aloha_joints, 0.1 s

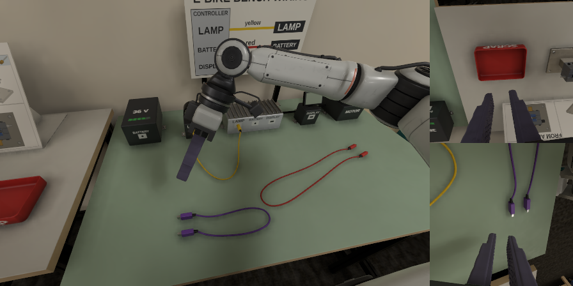R joints 88 35 -82 98 114 -77 -5, 417 -26 110, -21 47 -85, -87 31 39, 19. L joints 124 80 -90 112 95 -98 33, 439 401 258, 42 0 -91, 0 100 0, 26. Torso joints 318. Base. Head -16 44. Camera 149 -23 451, 69 -20 -69, -28 -96 0
[2.159, 1.395, -1.564, 1.952, 1.656, -1.708, 0.568, 0.20, 1.537, 0.613, -1.438, 1.704, 1.987, -1.347, -0.083, 0.15, 0.318, 0.000, 0.000, 0.000, -0.279, 0.767]

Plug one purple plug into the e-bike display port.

[2.159, 1.395, -1.564, 1.952, 1.656, -1.709, 0.568, 0.20, 1.477, 0.552, -1.433, 1.658, 2.040, -1.431, -0.259, 0.15, 0.318, 0.000, 0.000, 0.000, -0.281, 0.766]
